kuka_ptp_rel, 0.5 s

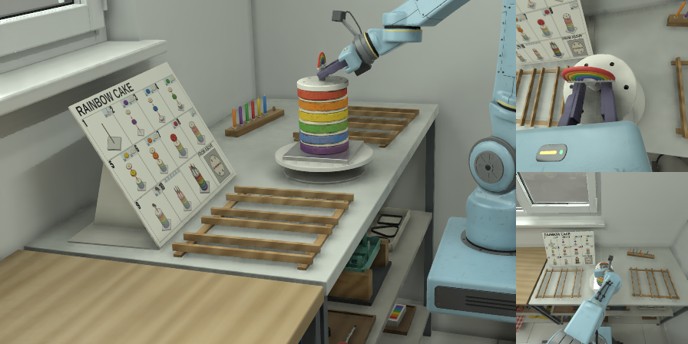R joints 29 -11 5 136 -78 -33 -102, 456 -72 230, 87 13 -48, 15 -99 0, 24. Torso joints 338. Base. Camera -19 1576 570, 35 -88 -31, -94 -35 -5

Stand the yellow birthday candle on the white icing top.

PTP_REL {A1 4.90, A2 -3.66, A3 -1.86, A4 -2.60, A5 -13.26, A6 -3.85, A7 12.45}
GRIP(15.4)
